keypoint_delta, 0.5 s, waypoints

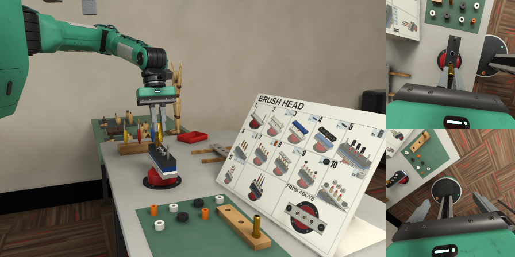R -163 -73 447, 0 100 0, -4 0 -100, 110. L -103 214 893, 10 96 -25, -94 0 -35, 13. Base. Camera 381, 0 24 97, 100 1 0

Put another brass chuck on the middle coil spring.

R501501499500499500500499500 L501510500510500505487500496 B500500500
